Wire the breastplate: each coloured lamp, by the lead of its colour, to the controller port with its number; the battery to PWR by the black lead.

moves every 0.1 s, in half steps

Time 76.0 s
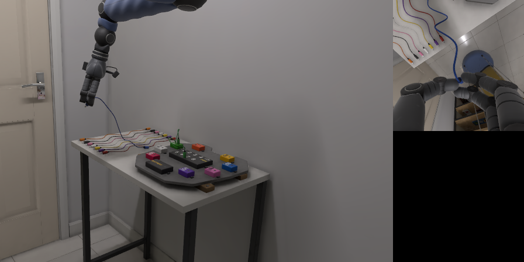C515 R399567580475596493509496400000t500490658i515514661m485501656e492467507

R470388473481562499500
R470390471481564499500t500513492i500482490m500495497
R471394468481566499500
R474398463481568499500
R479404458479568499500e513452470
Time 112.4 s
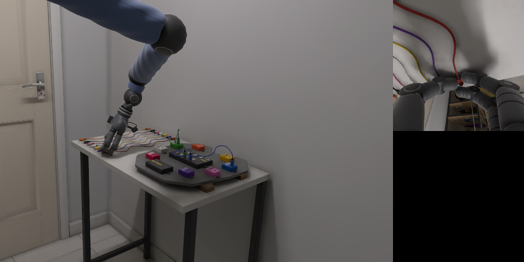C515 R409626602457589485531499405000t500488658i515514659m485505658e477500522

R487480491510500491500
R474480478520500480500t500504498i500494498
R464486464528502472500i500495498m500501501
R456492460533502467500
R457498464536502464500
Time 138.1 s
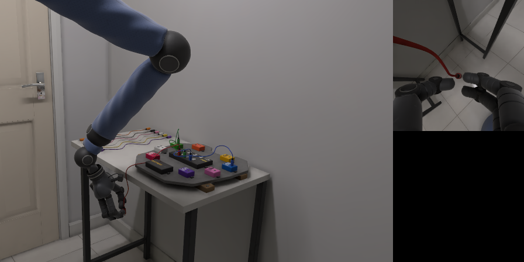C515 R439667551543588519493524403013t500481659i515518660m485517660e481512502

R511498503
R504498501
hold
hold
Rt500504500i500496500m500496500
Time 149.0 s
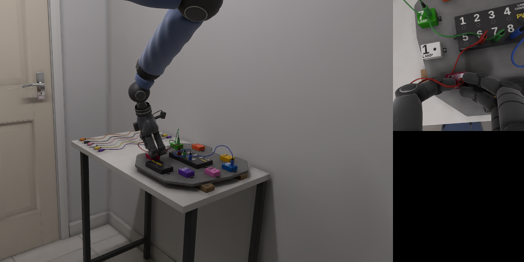C515 R465615574518595525552512416011t500482658i515517660m485514658e499476471

Rt500497501i500502500m500507503
Rt500501500m500506503
Ri500499500m500506503
Rt500501500i500499500m500506503
Rm500506503
Rm500506503
Rm500506503
R497490497i500499500
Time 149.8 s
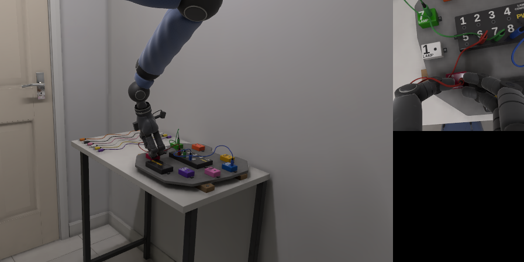C515 R465614574518595525552512416014t500481659i515518660m485517659e499476472

R496472493
R486444479m500502502
R472418458m500497499
R461404446499500502500m500496498e509456448
R453398448496502509500m500496498
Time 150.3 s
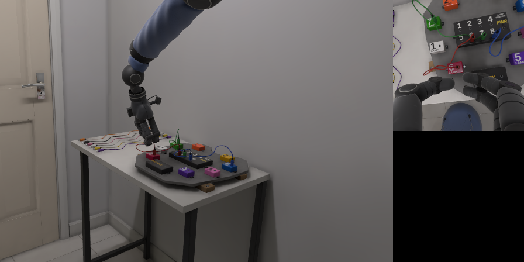C515 R459597565517595525552513416014t500481659i515517660m485519661e500469463

R439412481492504517500
R422442533487506522500
R410468575484508525500e492492618
R404484589480508528500e485500632
R403490587481508530500e479502625
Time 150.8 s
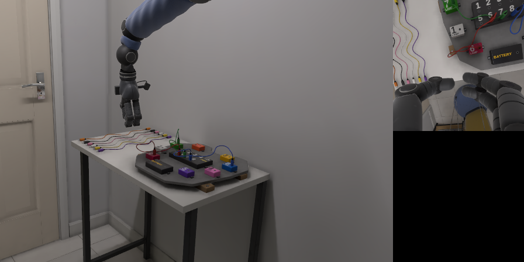C515 R438586577498599513544513411014t500481659i515517660m485518660e499464479

R402494584481508530500
R406500583481508530500
R408512582481508530500
R415536578480510528500
R422560572482508525500
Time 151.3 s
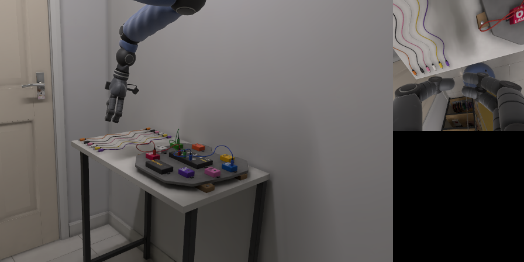C515 R415591598473596496534506406014t500481659i515517660m485518660e491470510

R435582558483508523500e451562587
R450598546483506523500
R467602531486506518500
R478598518491504513500
R484576510496504507500
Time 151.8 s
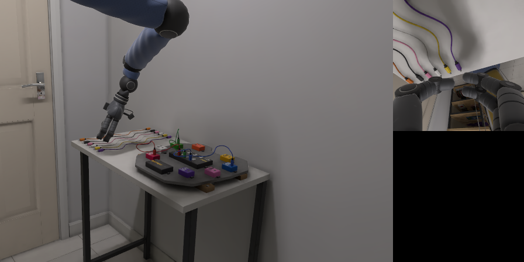C515 R404615608457589485530498405014t500481659i515517660m485518660e478487528

R489552507
R493528504
hold
hold
hold
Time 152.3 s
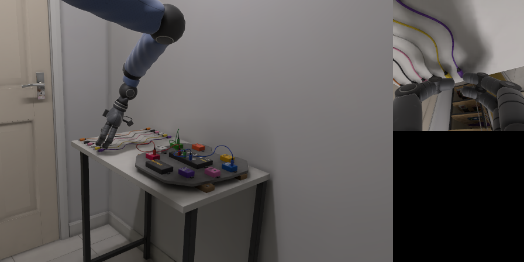C515 R403621609457589486529499404014t500481659i515517660m485518660e475492530

hold
hold
R498498499
hold
R498500499
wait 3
R498504499500498500500
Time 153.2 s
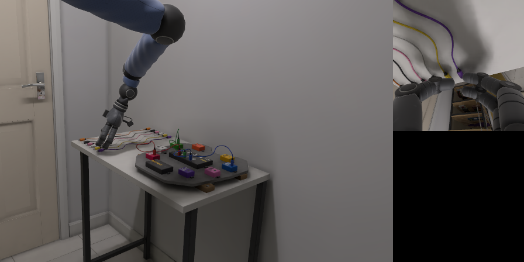C515 R403621609457589486529499404014t500481659i515517660m485518660e475492530

R497512497500496500500
R495518497500496500500
R495518497500496500500
R497516497
R499510498
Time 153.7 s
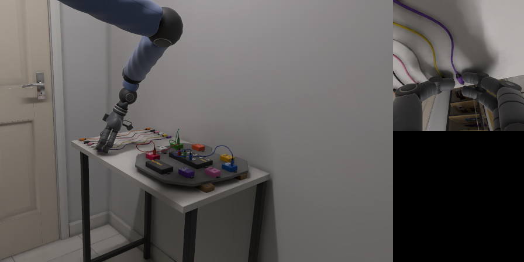C515 R403626608457589485532499405012t500482658i515517660m485518660e474494532

R498506499
R498506499i500501501
Rt500503501i500497502m500495500
Rt500504500i500497502
Rt500505500m500495500
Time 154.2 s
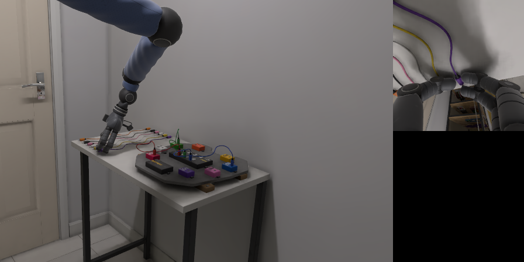C515 R403626608457589485532499405007t500485659i515514658m485514660e474495532

Rt500504500i500497502m500495500
Rt500504500i500497502m500495500
Rt500499500i500502502m500495500
Rt500500499i500501501m500500499
Rt500503497i500499500m500499498
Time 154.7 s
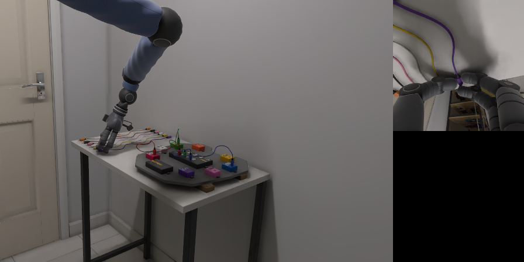C515 R403626608457589485532499405003t500486659i515514658m485509660e473495532

Rt500506497i500496500m500497498
Rt500506497i500495500m500496498
hold
hold
R493492496503500497500
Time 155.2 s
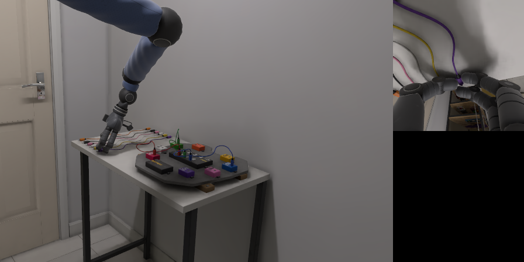C515 R403626608458589485532499405000t500487659i515515658m485506658e473495532

R487482491510500491500
R474480478520500482500
R464484466528502472500t500502499i500495498m500501501
R457490462535502466500m500502501
R457496464536502464500e512502476
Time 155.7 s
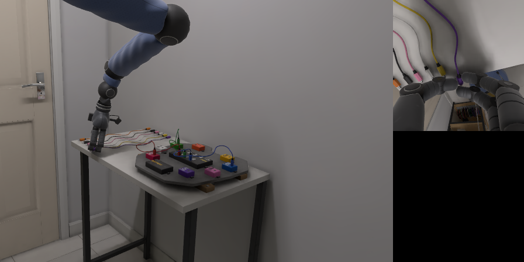C515 R396623602478597506532513406000t500488659i515515660m485506658e479493524

R460508467536502464500e500512492
R466518472535502462500t500503498i500495497
R475532477532502465500i500494497m500499500
R481540484528502466500t500504498
R489536490522502474500t500505497m500498499
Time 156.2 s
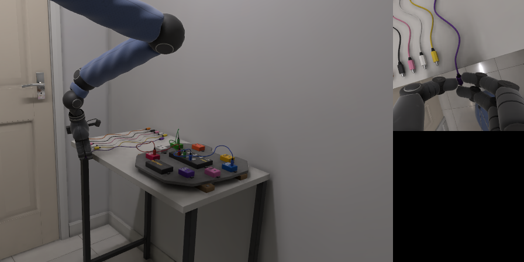C515 R390631597509594533537527411000t500488659i515515660m485506658e476500525

R492526494516502481500i500493496
Rt500504498
R498504499i500494497
Rt500502499i500495497m500502501
hold
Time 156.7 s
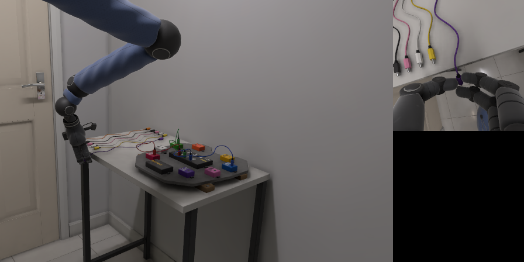C515 R390633597514592537538530412000t500487659i515514660m485506658e473504527

hold
Rt500501499i500497499m500500501
Rt500500499i500499500m500499499
Rt500499500i500502500m500500499
Rt500498500i500503500m500502499
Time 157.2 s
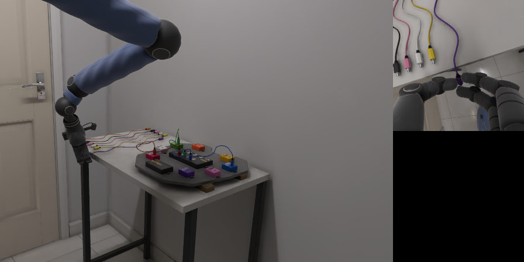C515 R390633597514592537538530412001t500487659i515515659m485507658e473504527

Rt500496500i500505500m500504500
Rt500495499m500509501
Ri500501501m500508502
Rt500498500
Rt500499500m500503501
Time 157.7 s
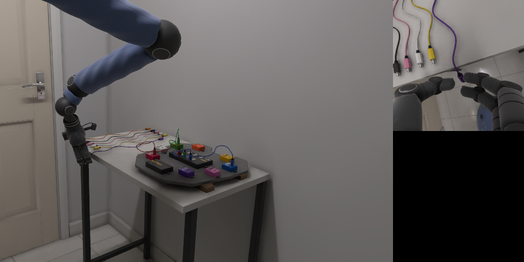C515 R390633597514592537538530412013t500481659i515518660m485516660e473504527

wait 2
Rm500501500
hold
R498496499497498503500
R497494497488494509500
R498492494478488518500
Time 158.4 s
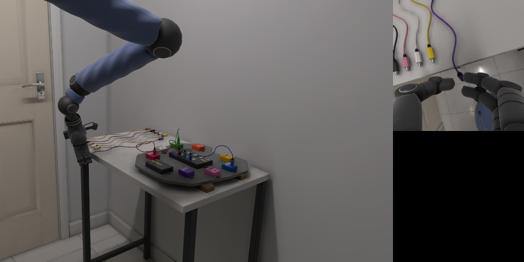C515 R390633597509594532539526412014t500481658i515518660m485517660e474503526

R498490492466482529500
R499488490458478538500
R499486490457476542500e513464501
R502486491461478539500e503476510
R501488496471484530500
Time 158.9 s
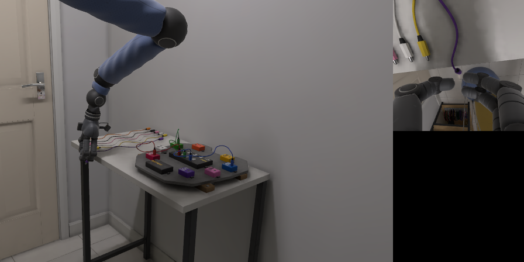C515 R390631593475597499550511414014t500481658i515518660m485517660e477495525

R499494496480490520500
hold
R498496499497498503500
hold
hold
hold
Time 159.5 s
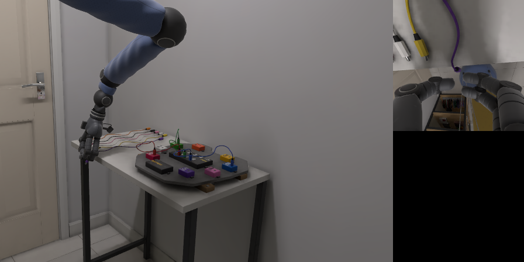C515 R390630593469595492552510415014t500481658i515518660m485517660e477495527

R501504504498498499500
R503512510495498497500
R502514514
R501514512497500497500
R502510508498500499500
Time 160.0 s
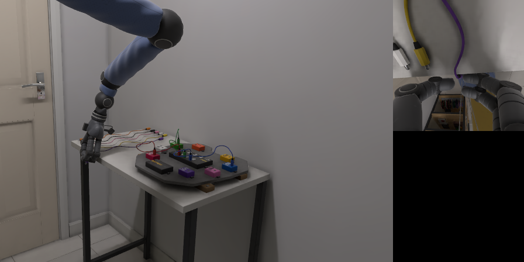C515 R391633596470595489552506415014t500481658i515518660m485517660e474496531

R501506504
hold
R498498501
Rt500504500i500495499m500496500
Rt500505500i500495500
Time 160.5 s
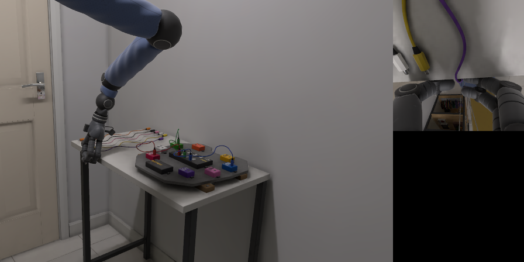C515 R391634596470595488553506415013t500481658i515518660m485517660e473497532

Ri500495500m500495500
Rt500504500i500495500m500495500
Rt500498500i500500499m500495500
Rt500498500i500501499m500495500
Rt500502498i500497498m500499499
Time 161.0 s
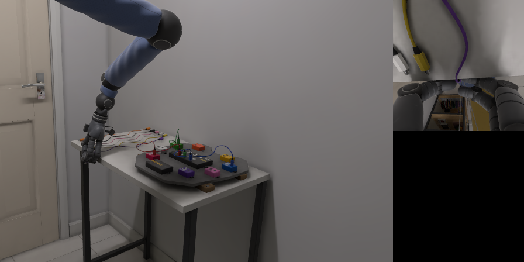C515 R391634596470595488553506415005t500484659i515514660m485509660e473497532

Rt500509495i500492497m500496497
Rt500514492i500487494m500492494
Rt500514491i500486493m500491494
Rt500510495i500488494m500495498
Rt500505498i500490495m500501501
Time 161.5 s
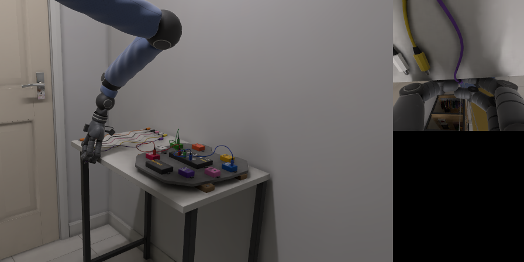C515 R391634596470595488553506415000t500489656i515513660m485502655e473497532

Rt500503499i500491496m500503502
Rm500503502
hold
R498494499
R496476499
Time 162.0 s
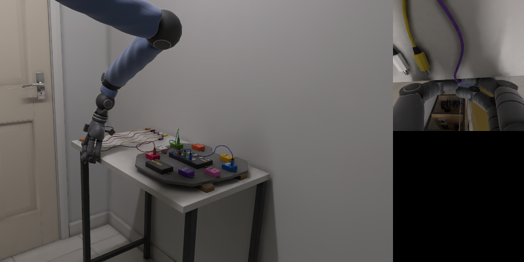C515 R391634596470595488553506415000t500488657i515513660m485505657e473496531

R496452499
R496416499
R495386495
R495366495t500505498i500490495m500499500e527428491
R493362498498502501500t500506497i500489494m500498499e523424494
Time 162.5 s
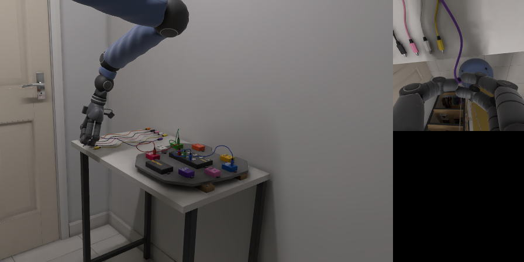C515 R391615596471595489552507415000t500488657i515513660m485505657e479485529

R494360500496512499500t500508496i500487493m500497498e521426492
R491364498491524498500t500509495i500486492m500496497
R488368495487538497500t500510494i500485491m500496497
R484372488482548496500t500511494i500484491m500496498
R479376483480556495500e513448486
